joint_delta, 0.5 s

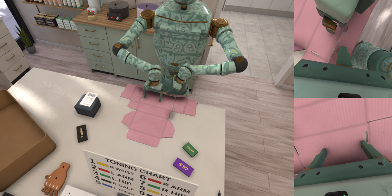R joints 78 27 -93 102 88 -96 109, 474 -88 16, 20 0 -98, -3 -100 0, 101. L joints 87 30 -104 114 80 -59 28, 417 11 45, 16 -42 -89, -98 -20 -8, 0. Torso joints 324. Base. Camera 1247 109 938, -63 -19 -76, -28 96 -1

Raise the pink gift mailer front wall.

R489498495492493508487501 L601508430654613344551545 T499 B500500499
